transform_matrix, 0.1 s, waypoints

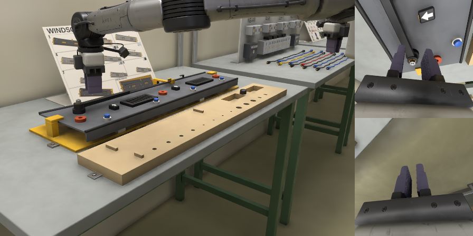R 430 -240 154, 0 0 -100, 0 -100 0, 13. L 436 735 94, 0 1 -100, -100 4 0, 32. Base. Camera -505 939 344, 84 -43 -34, -45 -89 2
right matrix: 1.000 -0.001 -0.002 0.430 -0.001 -1.000 0.000 -0.240 -0.002 0.000 -1.000 0.154; gripper: 0.013
left matrix: -0.042 -0.999 -0.001 0.436 -0.999 0.042 0.005 0.735 -0.005 0.002 -1.000 0.094; gripper: 0.032
base: 0.000 0.000 0.000

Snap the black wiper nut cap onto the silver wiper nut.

right matrix: 1.000 0.000 0.005 0.431 0.000 -1.000 0.001 -0.240 0.005 -0.001 -1.000 0.154
left matrix: 0.158 -0.987 -0.002 0.439 -0.987 -0.158 0.005 0.677 -0.005 0.002 -1.000 0.093; gripper: 0.040
